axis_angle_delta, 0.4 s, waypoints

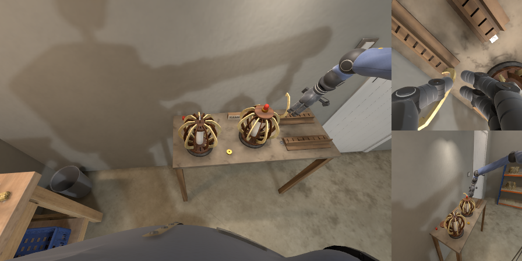R 865 -466 180, 20 16 -97, -81 59 -6, 12, tips 0 -18 176, 15 16 178, -15 16 178. Base. Head 8 53. Camera 132 1 864, 60 9 -80, 14 -99 -1

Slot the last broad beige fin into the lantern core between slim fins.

position: 2.6 0.5 -1.7; rotation: -0.25 -0.97 0.08 0.7; gripper: 1.1; thumb: 0.0 0.0 0.0; index: 0.0 -0.1 0.0; middle: 0.0 0.0 0.0
base: 0.0 0.0 0.0
